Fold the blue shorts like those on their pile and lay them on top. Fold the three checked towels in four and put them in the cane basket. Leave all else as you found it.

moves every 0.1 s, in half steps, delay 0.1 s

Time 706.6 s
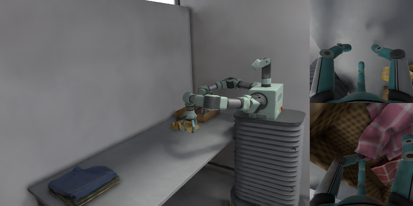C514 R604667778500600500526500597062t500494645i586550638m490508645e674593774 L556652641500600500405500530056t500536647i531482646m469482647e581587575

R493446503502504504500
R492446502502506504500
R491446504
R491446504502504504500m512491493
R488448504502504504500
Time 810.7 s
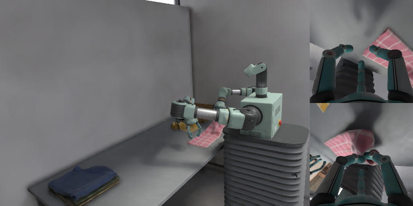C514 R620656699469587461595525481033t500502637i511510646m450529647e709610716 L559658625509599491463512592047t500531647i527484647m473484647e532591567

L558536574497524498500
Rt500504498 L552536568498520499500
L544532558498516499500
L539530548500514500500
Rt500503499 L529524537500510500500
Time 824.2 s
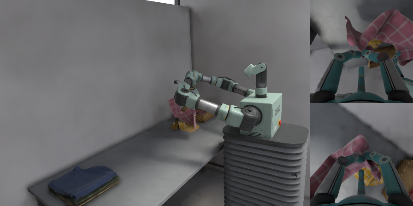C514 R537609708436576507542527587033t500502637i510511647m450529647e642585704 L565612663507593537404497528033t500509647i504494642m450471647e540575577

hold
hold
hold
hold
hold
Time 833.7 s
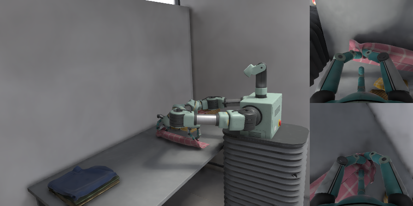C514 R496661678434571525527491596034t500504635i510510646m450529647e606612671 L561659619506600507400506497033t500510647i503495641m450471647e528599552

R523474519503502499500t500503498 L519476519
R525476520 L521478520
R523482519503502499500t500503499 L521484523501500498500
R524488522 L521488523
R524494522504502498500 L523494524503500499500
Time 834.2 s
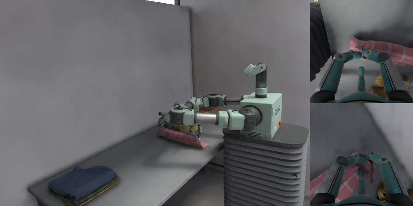C514 R500656682434571527527489596034t500504635i510510646m450529647e609609677 L564656623507599508400507497033t500510647i502495641m450471647e529597557

R525496525t500502500 L523496524503500499500
R523496524504502498500 L522498525
R524496527 L524498527
R524496527504502498500 L524498527501500498500
R525498528t500503497 L524498527
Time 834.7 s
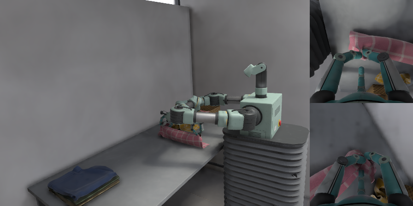C514 R504656687436571529528487595034t500504636i510510647m450529647e612608681 L568655628507599509400507497033t500510647i502495641m450471647e530598563

R527498529504502498500 L524498527501500498500
R526498526502500497500 L526498526
R527498529502502497500t500504497 L526498526503502499500
R525498528502502497500 L525500528503500499500
R525498525504502498500 L522500525
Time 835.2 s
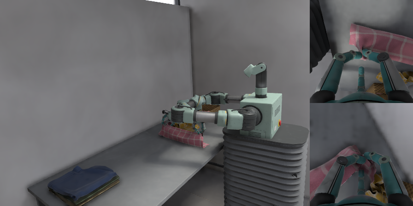C514 R509656693438572531529484594034t500503635i510509646m450529647e616607686 L572655634508599510400508498033t500510647i502495641m450471647e531599569

R521498523 L519500522501500498500
R518498516 L515500517
R513498513501500498500 L513498510
R509498508t500503498e500512500 L508498505
hold
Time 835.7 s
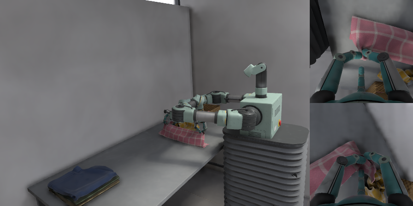C514 R512657697439572533529482594034t500504635i510509646m450529647e618607689 L575656638509599511400509498033t500510647i502495641m450471647e533599573

Rt500503499
hold
L503498499
Rt500503500
Rt500502500
hold
L504498500
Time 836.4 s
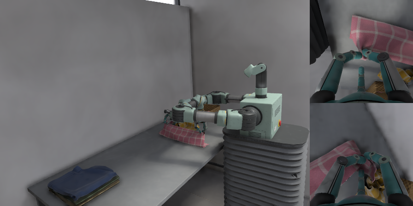C514 R512657697439572533529482594034t500504636i510510647m450529647e618608689 L576656638509599511400509498033t500510647i502495641m450471647e533599573

Rt500503497
hold
L503498499
Rt500504497
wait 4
R503498499t500503498 L501500498
R503502499499500502500 L501504498
R502504497496500502500 L499508494
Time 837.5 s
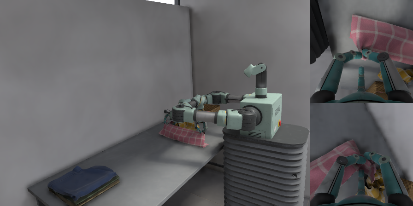C514 R512657697439572533529482594034t500504635i510509646m450529647e618608689 L576656638509599511400509498033t500510647i502495641m450471647e533600573

R502508497496498502500t500503499 L497512493499500502500
R499510494495498504500 L496516491
R497512493493498503500 L495520490
R496514491t500502500 L492520486499500502500
R494516487 L491520485
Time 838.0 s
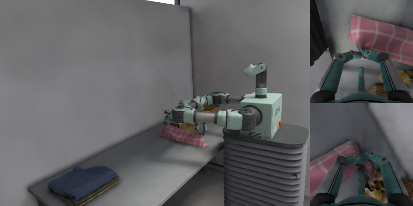C514 R512659697437572530529486595034t500504635i510509646m450529647e619610689 L575660637508599510400509498033t500510647i502495641m450471647e532602572

R491516485498498499500 L490518482
R489516484 L488518481
R489516484t500503497 L488518481
R490516482499500497500 L488518481
R490518482 L488518481
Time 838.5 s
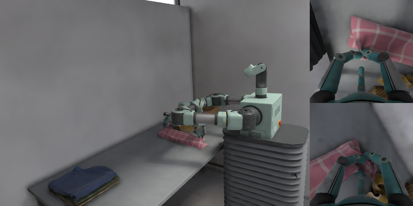C514 R509663694437573528528487595034t500504635i510509646m450529647e616613686 L572664634508599510400508498033t500510647i502495641m450471647e531604568

R490518482499500497500t500504497 L488516481
R491518485499500497500 L488516481
R490516482499500497500 L488516481
R491514485499500497500 L488518481
R490512482498500496500t500503498 L490518482
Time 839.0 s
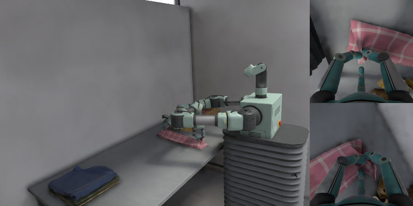C514 R507667690439574528528487595034t500504635i510509646m450529647e612615681 L569668630508599510400508498033t500510647i502496641m450471647e529607563

R488506481 L489520484
R488502481 L491520485
R488498481499500497500 L492518486
R491498485t500503499 L493514489
R494496487 L496510491
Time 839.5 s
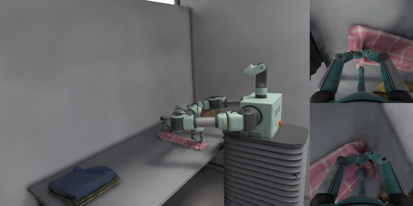C514 R504669687441576527527487595034t500504635i510509646m450529647e609615676 L567672627508599510400508498033t500510647i502496641m450471647e529609559

R496496491 L497508493
Rt500502500
hold
Rt500502501
Rt500502500
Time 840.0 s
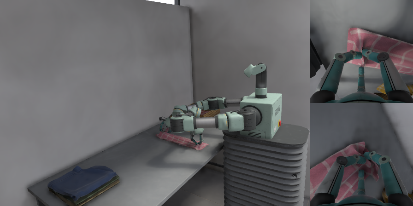C514 R503669685441576527527487595034t500504635i510509647m450529647e608615674 L566674626508599510400508498033t500510647i502496641m450471647e529610558

Rt500503497
hold
hold
hold
hold
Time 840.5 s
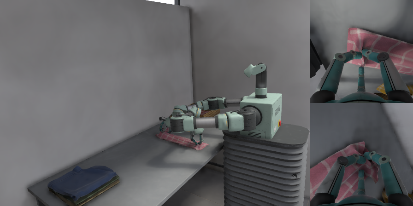C514 R503669685441576527527487595034t500504635i510509646m450529647e608615674 L566674626508599510400508498033t500510647i502496641m450471647e529610558

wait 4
Rt500488504i511503499
hold
Ri512505500
R503496499498500499500i513508502 L503498499
Rt500499501
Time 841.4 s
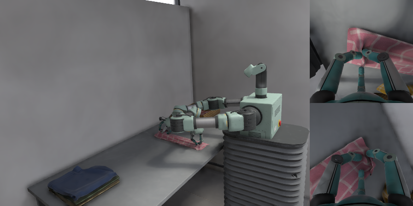C514 R503669685441576527527487595045t500493639i523513646m450529647e608615674 L566674626508599510400508498032t500510647i502496641m450471647e529610558

Rt500497504
R506498499t500492507
hold
hold
hold
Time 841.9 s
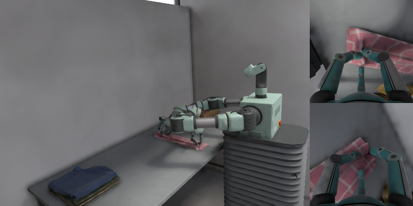C514 R503669685442577527527488595055t500485646i529517647m450529647e607615674 L566674626508599510400508498032t500510647i501496640m450471647e529610558

Rt500500501
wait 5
R507494500
hold
hold
hold
hold
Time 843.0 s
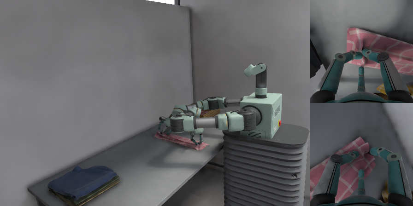C514 R503669685442577527527488595055t500485647i529517647m450529647e608615674 L566674626508599510400508498032t500510647i501496640m450471647e529610558

L503498499500498500500
L503500499499496502500
L503504499498492503500
L504506500497488505500
L504508500499486506500
L504508500499486506500
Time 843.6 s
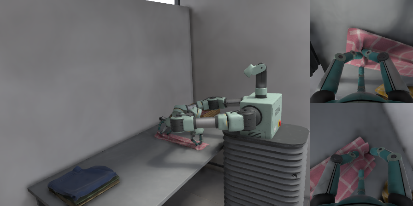C514 R503669685442577527527488595055t500485647i529517647m450529647e608615674 L566675626505599509400506492032t500510647i501496640m450471647e529611560

L503508499499488506500
L503506499498492503500
hold
hold
L502500501
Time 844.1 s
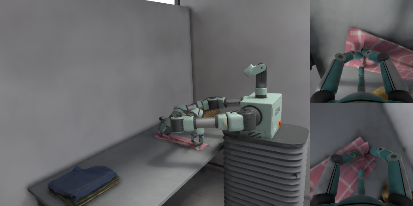C514 R503669685442577527527488595055t500485647i529517647m450529647e608615674 L566676626503600508401504487033t500510647i501496640m450471646e529611561

hold
L502498501
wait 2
Lt500500499i516494506
Li516495505
Li516494505
Li515492503
Li515491502
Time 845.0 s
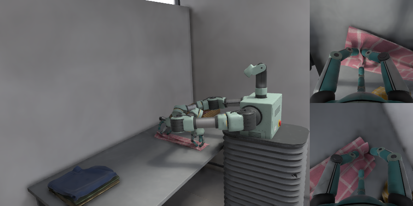C514 R503669685442577527527488595055t500485647i529517647m450529647e608615674 L566676626503600508401504487042t500510646i516490645m450471646e529611561

Lt500500501i515491502
Li515491501
Li516491500
Li513493500
hold
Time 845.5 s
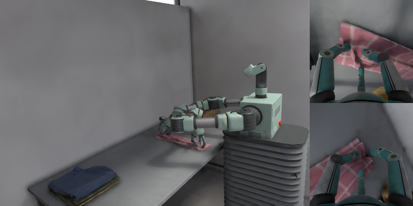C514 R503669685442577527527488595055t500485647i529517647m450529647e608615674 L566676626503600508401504487058t500510647i537478647m450471646e529611561

hold
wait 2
R506494499 L503496499
R506490499 L503492499
R504486500 L503486499
R506482499500502500500 L503480499
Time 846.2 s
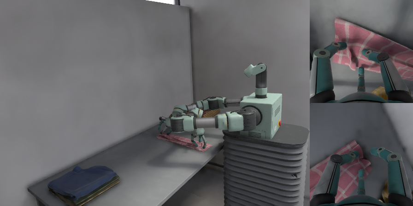C514 R503668685442577527527488595055t500485647i529517647m450529647e608615675 L566676626503600508401504487062t500510647i542475647m450471647e529611561

R506478499498502499500 L503474499502502501500
R507476497 L501470498
R508474498 L501468498
R507480497497502501500 L501474498500502500500
hold
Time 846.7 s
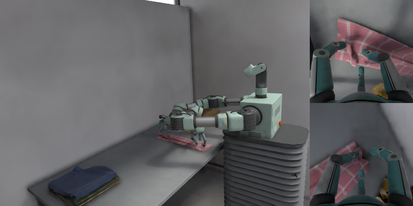C514 R504664685442577527528488595055t500485647i529517647m450529647e608612675 L566671626503600509401504488063t500510647i543475647m450471647e529608560

hold
R504496500500500500500
hold
hold
R510492499497502501500 L502494497
R515488498494506499500 L500488493500502500500
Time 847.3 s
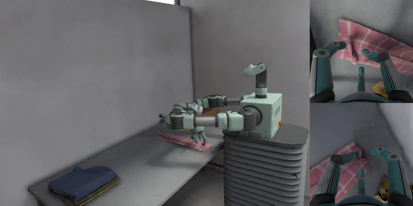C514 R504664685443578526529489595055t500485647i529517647m450529647e608612675 L566670625503600509401504488063t500510647i543475647m450471647e529607560

R524482499491510499500 L496482488
R531476500487514499500 L493476484500504500500
R539472501483518497500 L489472479502504501500
R545468500479522496500 L487468475502506501500
R553462498475526494500 L483462471502506501500
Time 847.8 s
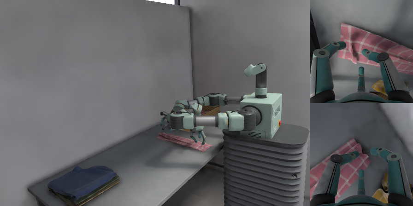C514 R509660685446581525538497592055t500485647i529517647m450529647e611608680 L564666622503600509401504491063t500510647i543475647m450471647e528604556

R559458497473530495500 L482460465500508500500
R563458497470532495500 L481456462499508502500
R565458498470534495500 L479458461499508502500
R567460499468534494500 L478458460499508502500
R565462498469534493500 L476460459500508500500
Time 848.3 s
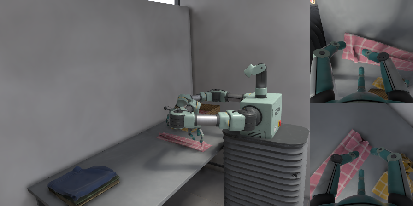C514 R521652684454587519557513581055t500485647i529517647m450529647e618602688 L559658615503600509400503496063t500510647i543475647m450471647e527599546

R566466496469534493500 L476462459500508500500
R564472495469532493500 L474464458502508501500
R564474495468532494500 L473468460502508501500
R564478495468534494500 L473470460502508501500
R565482494471536494500 L473474460500508500500
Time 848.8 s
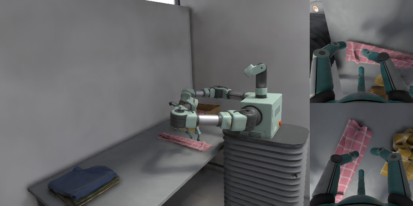C514 R534647683461592509575526561055t500485647i529517647m450529647e625599695 L554651607503599510400503502063t500510647i543475647m450471647e528595535

R565486494475538491500 L472476459500508500500
R565490494479538489500 L470480458499510502500
R564490493481540488500 L468482457499510502500
R565492491481540488500 L468482457499510502500
R565490491481540488500 L468482457500510500500
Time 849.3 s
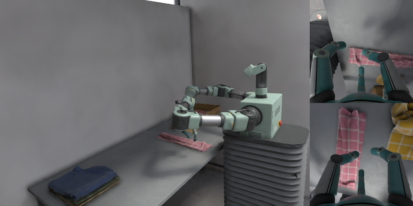C514 R547645682469595504590528534055t500485647i529517647m450529647e632597701 L547648598503599510400502508063t500510647i543475647m450471647e530593524

R565492491481540488500 L468484457502510501500
R563492490481540488500 L468484457501510503500
R564494488481540488500 L467486455501510503500
R564494488481540488500e523514517 L468486454499510502500
R564494488481540488500e523514517 L466488453499508502500
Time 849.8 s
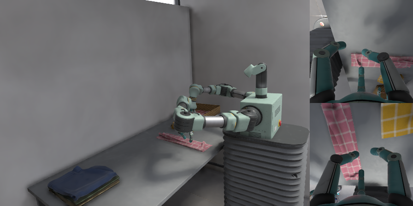C514 R559644680477597500597523504055t500485647i529517647m450529647e638597705 L540645589503599510401502515063t500510647i543475647m450471647e533593513

R561494489483540489500 L468488454499508502500
R557496491483536489500 L468490457499508502500
R553496491485534490500 L472492461500508500500
R546498491487528490500 L475494468500508500500
R538498493491524492500 L479494473
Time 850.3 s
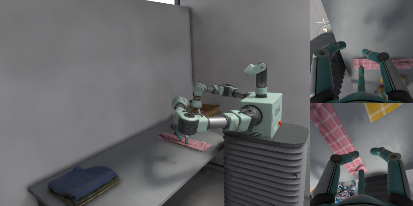C514 R570644677483598494596515477055t500485647i529517647m450529647e644600708 L533644581504599510402501521063t500510647i543475647m450471646e536593505

R529498495492518495500 L485496479499504502500
R524498496493514496500 L489496484
L495498490
hold
hold
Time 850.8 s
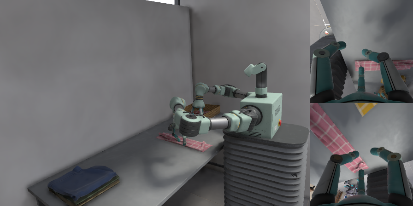C514 R575644677485598491594511468055t500485647i529517647m450529647e646601709 L531644577503599510403501523063t500510647i543475647m450471647e537594502

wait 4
L503496502
L503494502
hold
hold
hold
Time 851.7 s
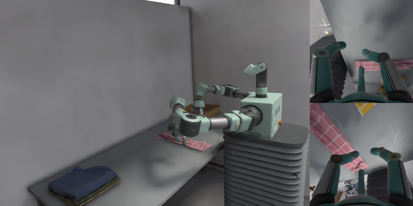C514 R574644676485599491594511468055t500485647i529517647m450529647e646601709 L531643577503599510403501523063t500510647i543475647m450471647e537593502

hold
B499502500
B495508500
B489517500
B482527500
B476536500
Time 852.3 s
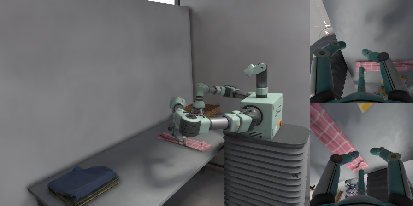C514 R574644671485598491594511468055t500485647i529517647m450529647e646601703 L530643572503600509403501523063t500510647i543475647m450471647e536593495

R499494490 B471544501
B466551501
B463556501
B461559500
B460561501
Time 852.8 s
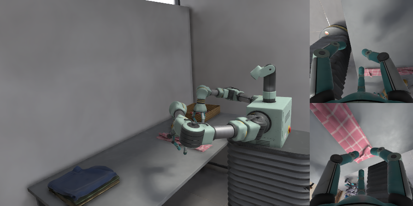C514 R571644639485599491594511468055t500485647i529517647m450529647e643601672 L528643540503599510403501523063t500510647i543475647m450471647e534593465

B459562501
B460561501
B462558500
B465553500
L502498504500502500500 B469547500
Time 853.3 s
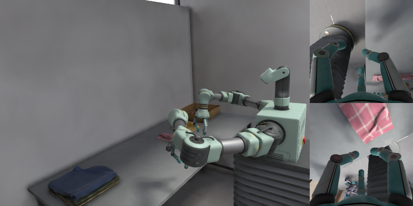C514 R568644604485599491594511468055t500485647i529517647m450529647e639601637 L524643505503599510403501522063t500510647i543475647m450471647e531593430

B474540501
B479532501
B485523500
B491513500
L505496503
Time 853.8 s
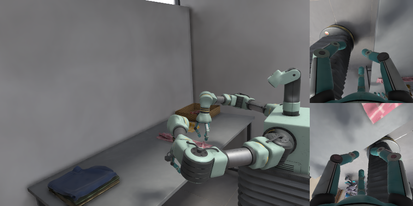C514 R566644586485599491594511468055t500485647i529517647m450529647e638601620 L523643487503599510403501523063t500510647i543475647m450471647e529593413

hold
hold
hold
hold
hold
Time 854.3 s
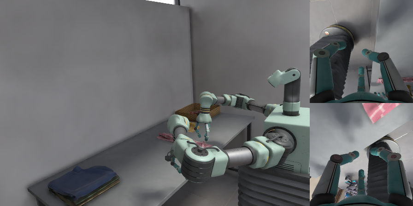C514 R566644587485599491594511469055t500485647i529517647m450529647e638601620 L523643487503599510403501523063t500510647i543475647m450471647e530594412

hold
hold
hold
R505500508500504500500t500478500i504501500m517490500
R506500513500508500500t500470500i511506500m510494500
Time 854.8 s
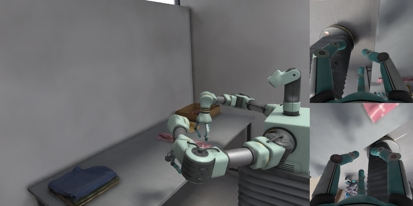C514 R566644587485599491594511468056t500480647i529517647m454527647e638601620 L523643487503599510403501523063t500510647i543475647m450471647e530594412

R508502524501516498500t500474500
R512506533499522497500t500487499
R514510546500530496500
R515514554500536496500
R515516559500538496500
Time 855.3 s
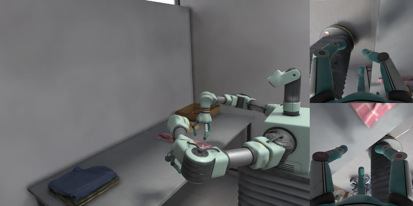C514 R568645594486599493588509454076t500454647i539523647m460523647e641602621 L523643487503599510403501523063t500510647i543475647m450471647e530594412

R514516561500540496500
R513518562500542496500
R511520561501542494500
R510522563501542494500
R508522562501540494500
